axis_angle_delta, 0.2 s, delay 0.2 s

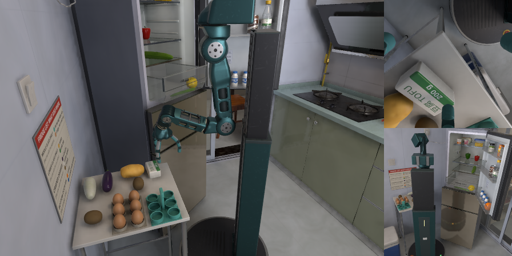R 315 -4 897, -5 -3 -100, -77 63 2, 128, tips 0 -73 153, 63 36 153, -63 36 152. Base. Camera 16 1031 1529, 14 -90 -42, -99 -14 -2

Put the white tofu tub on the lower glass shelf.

position: 0.9 4.8 0.0; rotation: 0.47 -0.47 0.75 9.0; gripper: 12.9; thumb: 0.0 0.0 0.0; index: 0.1 0.1 0.0; middle: 0.0 0.0 0.0
base: 0.0 0.0 0.0
